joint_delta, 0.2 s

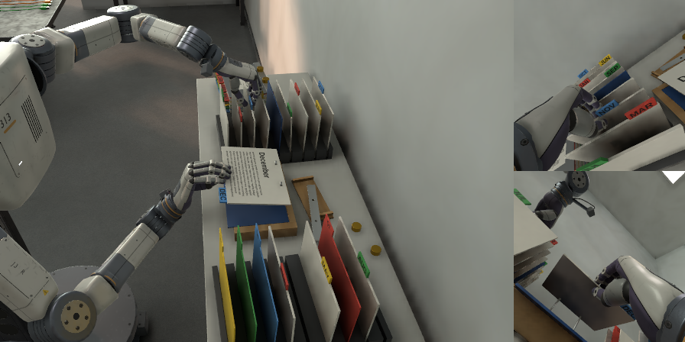R joints 34 16 -79 90 -103 -67 106, 543 69 112, 98 18 8, -12 18 98, 0, tips 16 41 124, 21 55 126, 4 52 125, -12 50 121, -27 48 109. L joints 74 68 -70 114 47 -71 61, 586 333 151, 17 4 -98, -97 -19 -17, 6, tips 15 -36 125, 21 -58 126, 4 -58 125, -13 -57 122, -28 -60 109. Torso joints 571. Base. Camera 644 -739 818, -2 76 -65, 100 3 0

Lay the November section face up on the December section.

R498497497490494494507501t501536480i498476487m500489494r501496498l500500500 L497501499501498502502494t500497500i500505500m500504500r500504500l500505500 B500500500
